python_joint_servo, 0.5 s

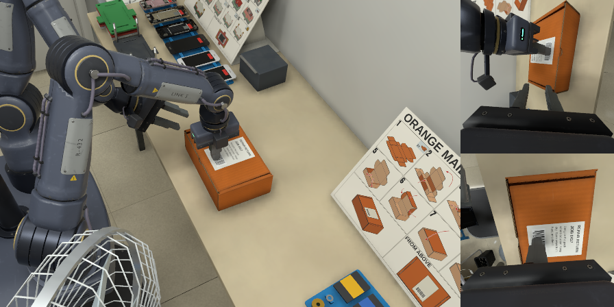R joints -56 50 -50 93 23 55 -86, 478 -47 85, 4 3 -100, 100 -3 4, 0. L joints -17 18 22 139 58 -42 -138, 419 45 154, 80 -19 -58, -58 2 -81, 34. Torso joints 451. Base. Camera 149 -735 977, 31 57 -76, 90 -44 3
right.servo_j([-0.972, 0.881, -0.877, 1.626, 0.397, 0.959, -1.495])
right.gripper.move(0.000)
left.servo_j([-0.295, 0.322, 0.382, 2.428, 1.020, -0.731, -2.416])
left.gripper.move(0.034)
torso.move(0.451)
base.move(0.000, 0.000, 0.000)

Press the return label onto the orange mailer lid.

right.servo_j([-1.011, 0.837, -0.927, 1.602, 0.373, 1.038, -1.485])
right.gripper.move(0.040)
left.servo_j([-0.284, 0.222, 0.377, 2.444, 1.090, -0.660, -2.494])
left.gripper.move(0.070)
torso.move(0.450)
